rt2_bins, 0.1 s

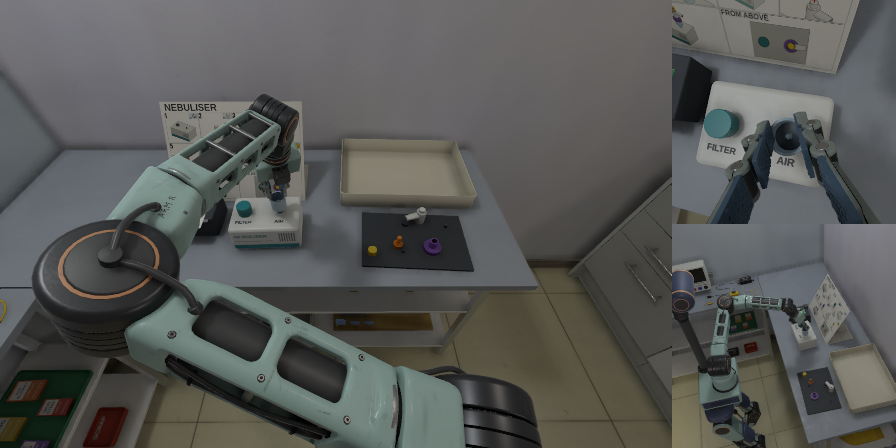R 572 305 171, 38 19 -90, 46 -89 1, 26. Head 1 49. Camera -2 137 690, 66 1 -75, 2 -100 0

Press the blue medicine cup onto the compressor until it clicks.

0 129 129 126 129 128 128 207 128 128
